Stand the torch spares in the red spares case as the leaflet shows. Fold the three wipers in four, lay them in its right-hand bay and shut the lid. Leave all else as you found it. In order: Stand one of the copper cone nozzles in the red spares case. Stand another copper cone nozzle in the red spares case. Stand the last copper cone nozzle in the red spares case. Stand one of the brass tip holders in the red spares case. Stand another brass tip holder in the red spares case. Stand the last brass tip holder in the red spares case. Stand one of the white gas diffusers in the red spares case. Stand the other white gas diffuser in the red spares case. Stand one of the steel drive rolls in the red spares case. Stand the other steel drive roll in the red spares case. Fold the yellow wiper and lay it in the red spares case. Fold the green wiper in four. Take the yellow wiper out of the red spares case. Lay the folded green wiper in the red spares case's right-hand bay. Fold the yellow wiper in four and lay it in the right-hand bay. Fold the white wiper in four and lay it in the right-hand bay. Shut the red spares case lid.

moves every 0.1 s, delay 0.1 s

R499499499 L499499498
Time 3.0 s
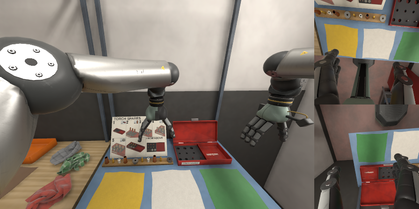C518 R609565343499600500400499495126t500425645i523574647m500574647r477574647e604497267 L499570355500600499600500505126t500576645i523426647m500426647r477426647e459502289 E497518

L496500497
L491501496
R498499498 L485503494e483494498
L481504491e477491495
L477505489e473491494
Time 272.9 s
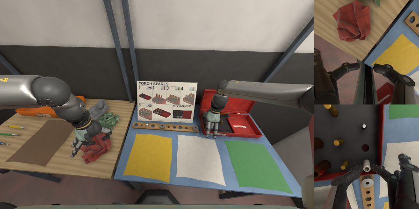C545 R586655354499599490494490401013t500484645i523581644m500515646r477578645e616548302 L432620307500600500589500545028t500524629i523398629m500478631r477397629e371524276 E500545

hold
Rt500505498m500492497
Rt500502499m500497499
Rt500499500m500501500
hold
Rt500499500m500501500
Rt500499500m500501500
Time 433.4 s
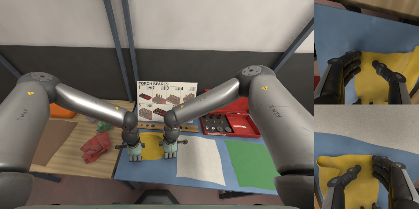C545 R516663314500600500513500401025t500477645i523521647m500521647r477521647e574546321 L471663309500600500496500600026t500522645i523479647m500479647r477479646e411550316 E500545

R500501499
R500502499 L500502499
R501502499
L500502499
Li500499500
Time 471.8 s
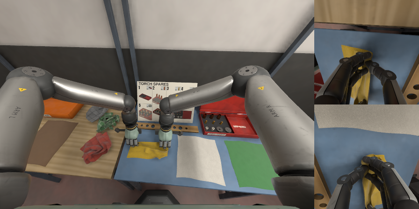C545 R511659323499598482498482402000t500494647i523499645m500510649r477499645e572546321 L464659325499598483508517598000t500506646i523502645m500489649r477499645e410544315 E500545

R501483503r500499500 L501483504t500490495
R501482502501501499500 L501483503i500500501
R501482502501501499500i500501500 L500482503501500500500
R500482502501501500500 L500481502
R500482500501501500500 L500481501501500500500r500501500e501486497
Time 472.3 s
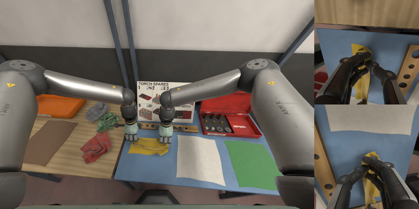C545 R512650325500599484495484401000t500494647i523499645m500510649r477499646e574540320 L465650328499599484508516598000t500506646i523501646m500489649r477499645e409538314 E500545

R500481499502501500500e501486497 L501481501502500500500
R501482498 L501482500
R500481498501501500500 L500482498502500500500
R500482497502501500500 L500482497
R500482496t500510495 L500481497502500500500
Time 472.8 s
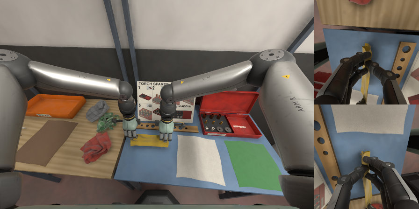C545 R511640325499599487493486401000t500494647i523500645m500510649r477499646e576533318 L465640328499599487508513599000t500506646i523501646m500489649r477499646e407531311 E500545

R500483496502501500500 L500482496502500500500
R500483496502501499500 L500483496502500500500
R500486495502500499500 L500485496502500500500
R500488496502500500500 L500488496
R500491497 L500491497501500500500
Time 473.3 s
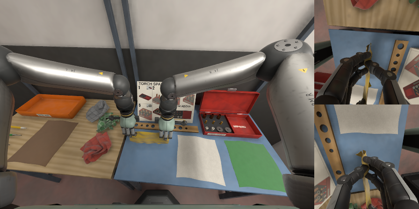C545 R511631323500600491493491401000t500494646i523500645m500510649r477499646e578527317 L464632327500600490508510599000t500506646i523501646m500489649r477499646e404526308 E500545

R501494498 L501494498
R501496498
L500498499
hold
hold
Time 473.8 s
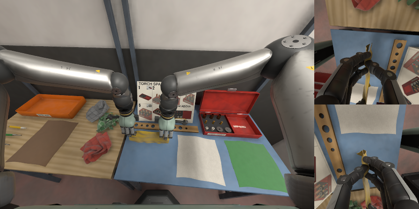C545 R511629323500600491493491401000t500494646i523500645m500510649r477499646e578527316 L464629326500600491508509599000t500506646i523501646m500489649r477499646e404525307 E500545

hold
hold
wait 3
R500500500501500500500 L501500500501500500500
R501500502 L501500502
R501500503 L501500503
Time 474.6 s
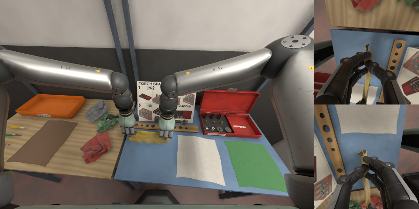C545 R511629324500600492493492401000t500494646i523500645m500510649r477499646e578527316 L465630327500600492508508599000t500506646i523501646m500489649r477499646e404525308 E500545

R501500505501500500500 L501500504501500500500
R501501506 L501501506
R501501507501500500500 L500501507502500500500
R501501508502500500500 L501501508
R501500509502500500500 L501500508502500500500
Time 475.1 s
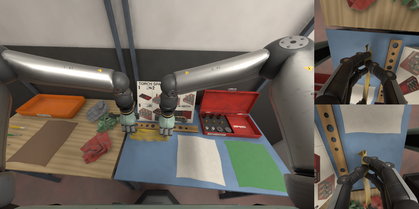C545 R511630328500600494493494400000t500494646i523500645m500510649r477499646e577527317 L465630331500600494508506599000t500506646i523501646m500489649r477499646e405526308 E500545

R501501510502500500500e496498500 L501501510502499500500
R502501511502500500500 L502501511502499500500
R502501512502500500500 L502501512502500500500
R501502514503500500500 L502502514503500500500
R501503514503499500500 L502503514503499500500
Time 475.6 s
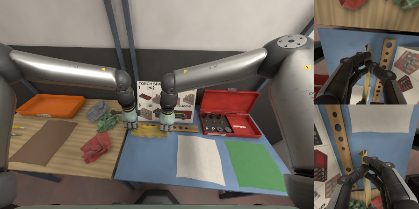C545 R512631335500600497493497400000t500494646i523500645m500510649r477499646e576527317 L465631338500600497507503600000t500506646i523501646m500489649r477499646e407527310 E500545

R501504512504499500500 L501505512504499500500
R501507506506500499500 L500509505507500500500e501502501
R501511500509500499500 L500512498509500500500
R500512494509500500500 L500511492509500499500
R500512490508500500500 L500511489508500499500
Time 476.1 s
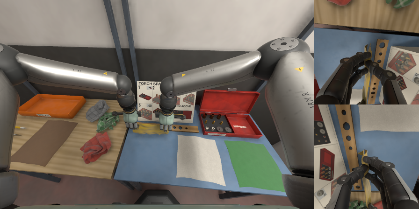C545 R512636338501600509493509401000t500494646i523500645m500510649r477499646e575528317 L466637340500600510506490599000t500506646i523501646m500489649r477499646e406529310 E500545

R499512489508500499500 L499512489508500499500
R499512488508500499500 L499512489507500499500
R499511487507500500500 L499510488506500500500
R500509487506500500500 L499509487506500500500
R500509486505500500500 L500509486506500500500
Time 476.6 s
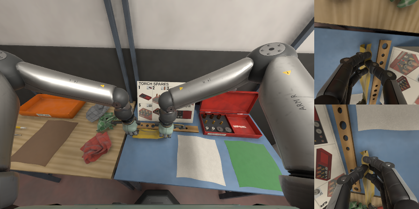C545 R512642332501597523494523403000t500494646i523500645m500510649r477499646e572531319 L465643335501597522506478597000t500506646i523501646m500489649r477499646e404533310 E500545

R500510486505500500500 L500510486506500500500
R500509486506500499500e486504503 L499510486506500499500
R499509486506500499500e484504503 L499509486505500499500
R499509486505500500500e484506502 L499508487505500500500
R500509486505500500500e485508503 L500509486505501500500e501515503
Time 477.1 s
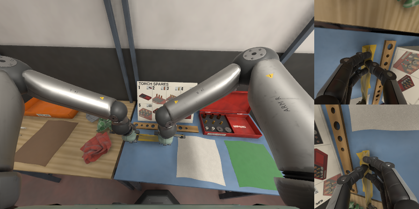C545 R511648326502595532494532406000t500494646i523500645m500510649r477499646e564534320 L465648328502595532506468594000t500506646i523501646m500489649r477499646e405537311 E500545

R500509486505500500500 L500509486505500500500e498520503
R499509486504500500500 L500509487505500500500e500518503
R499509486504500499500 L500509486505500500500e502517503
R500508486505500499500 L500508486505500500500e502520503
R500508486505500500500 L500509485504500500500e501523502
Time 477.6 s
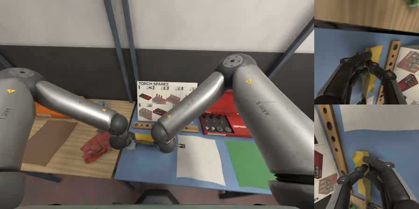C545 R511653319503591540494541409000t500494646i523500645m500511649r477499646e553540321 L464654321502591541506459591000t500506646i523501646m500489649r477499646e405548313 E500545

R499508486505500500500 L500509485504500499500e502519502
R500508487504500499500 L500508486504500500500e508515503
R500507487503500499500 L500506487504500500500e511512505
R500505488503501500500 L500505489503500500500e510509504
R501506489502500500500 L500506490502500500500e509508504
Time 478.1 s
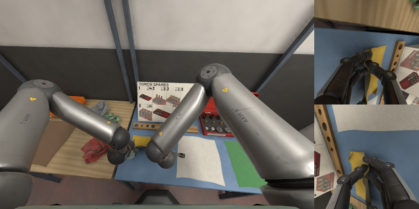C545 R510658312503588547494547412000t500494646i523500645m500511649r477499646e541545320 L464658315503588547506453588000t500506646i523501646m500489649r477500646e409556316 E500545

R500504491502500500500 L501504491502500500500e513503505
R500504491502500500500 L501504491502500500500e516501506
R500503492502500500500 L500502492502500500500
R500502493502500500500 L500502493
R500502495 L501502494501500500500
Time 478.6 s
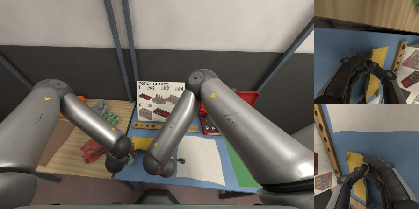C545 R510660308503587550494550413000t500494646i523500645m500511649r477499646e534549319 L463660311503587549505451587000t500506646i523501646m500489649r477500646e416557318 E500545

R501502496 L501501496
L501500497
hold
hold
hold
hold
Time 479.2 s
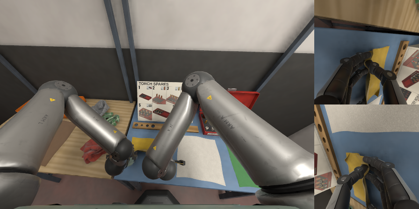C545 R510660308503587550494550414000t500494646i523500645m500511649r477499646e533550318 L463661310503587550506450586000t500506646i523501646m500489649r477500646e418558318 E500545

R500498498499500500500t500507496i500502500m500491496r500501499 L501498498t500493496i500498500m500508497r500498500
R500498497498500500500t500497498i500511502m500500498r500511501 L501498497498500501500t500503498i500488501m500500498r500489501
R501498496496500500500t500485499i500520502m500510498r500515501 L501497497495500501500t500515499i500478501m500490498r500484501
R502497496494500500500t500481499i500520501m500513498r500519501 L501497497494500501500t500519499i500482500m500487498r500479501
R501497497493500501500t500482500i500516500m500513499r500517500 L500497497493500501500t500518500i500483500m500487499
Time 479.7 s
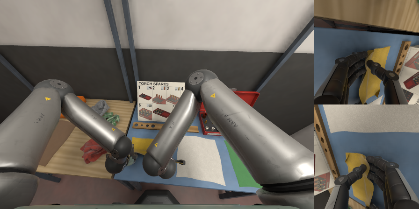C545 R510660307503589545494545411014t500485645i523515647m500516647r477511646e537548320 L463660310502589545506455589014t500515645i523485646m500483647r477486646e414556318 E500545

R501498498493500501500t500489500r500513500 L501498497493499501500t500511500m500493500r500490500
R501498498493500501500t500495500i500504500 L501498498493499500500t500505500
R501498498492500501500m500501500 L501498498493500500500
R500498499492500501500r500501500 L501497499492500500500
R500498499493500501500 L500498498492500501500
